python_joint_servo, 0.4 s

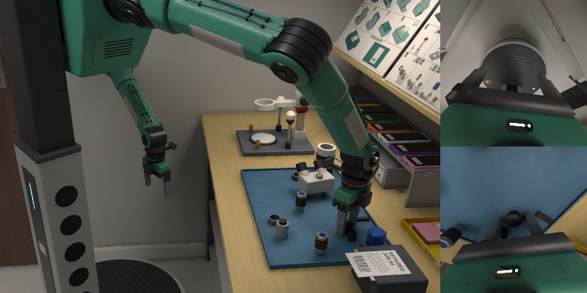R joints 45 80 -93 79 92 -42 -95, 375 -669 823, -1 0 -100, 100 6 -1, 54. L joints 38 18 -115 87 33 -59 99, 269 46 652, 0 0 -100, 0 -100 0, 110. Torso joints 812. Base. Camera -518 -1132 1494, 62 66 -43, 73 -68 2
right.servo_j([0.779, 1.404, -1.625, 1.384, 1.606, -0.736, -1.666])
right.gripper.move(0.054)
left.servo_j([0.670, 0.310, -2.004, 1.526, 0.569, -1.035, 1.725])
left.gripper.move(0.110)
torso.move(0.812)
base.move(0.000, 0.000, 0.000)

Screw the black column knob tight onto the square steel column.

right.servo_j([0.777, 1.404, -1.623, 1.383, 1.609, -0.738, -1.663])
right.gripper.move(0.001)
